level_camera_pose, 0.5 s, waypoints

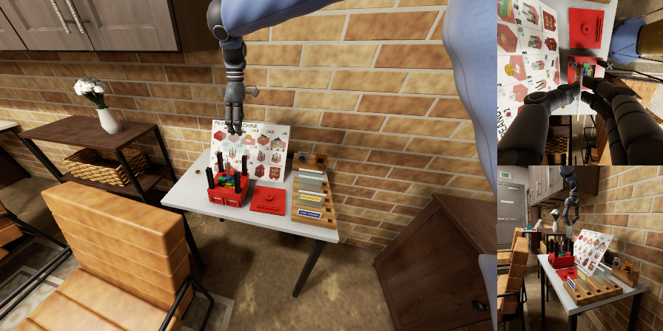R -49 288 620, -1 100 -10, -23 -10 -97, 0, tips 0 -10 176, 15 10 178, -15 9 178. Base. Head 4 37. Camera 586, 0 60 80, 100 1 0
R488572405499600490477490403000t500500500i500500500m500500500 B500500500 E500500

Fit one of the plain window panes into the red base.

R483575409498600491477491403000t500519490i500484493m500484493
